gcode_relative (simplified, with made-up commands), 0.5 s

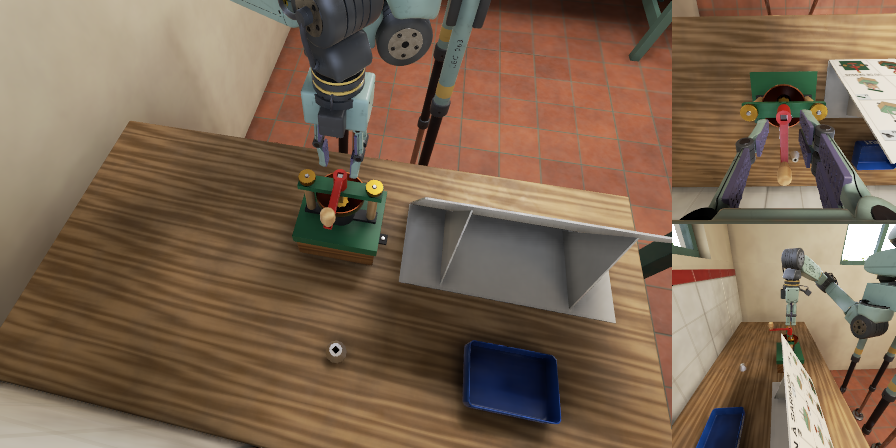R 581 -60 267, 0 0 -100, 4 100 0, 39. Base. Camera 932 11 725, -45 -11 -89, -19 98 -2

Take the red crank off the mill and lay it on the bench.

G91 G1 X-1.5 Y-1.5 Z-39.0 A0.0 B0.0 C1.2 S39.0
